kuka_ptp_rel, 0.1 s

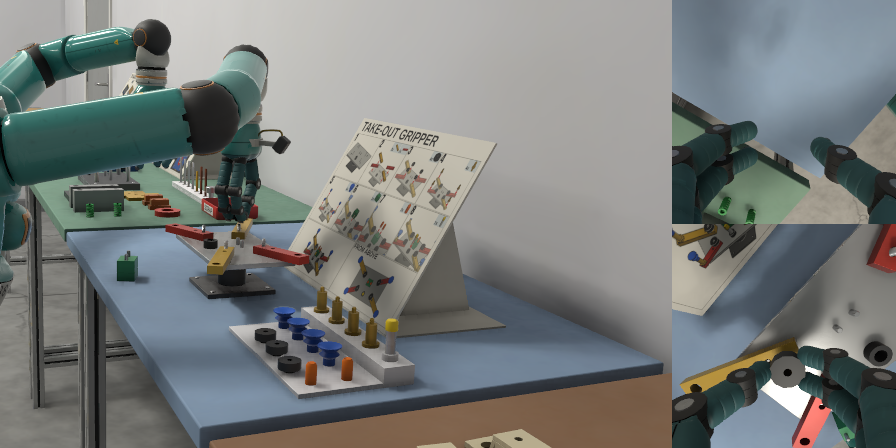R joints 125 38 -67 83 100 -101 -159, 510 11 963, -1 0 -100, -59 -81 0, 19, tips 0 -18 144, 12 19 146, -12 18 146. L joints 132 104 -80 121 -64 101 -94, 392 335 1005, 0 0 -100, -78 -63 0, 41, tips 0 30 145, 12 -29 146, -12 -29 146. Torso joints 368. Base. Camera 250 -1367 1217, 29 94 -19, 96 -29 5

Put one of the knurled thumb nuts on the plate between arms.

R: PTP_REL {A1 -0.26, A2 0.01, A3 -0.05, A4 0.21, A5 -0.19, A6 0.19, A7 0.08}
R: GRIP(4.1)
L: GRIP(41.2)
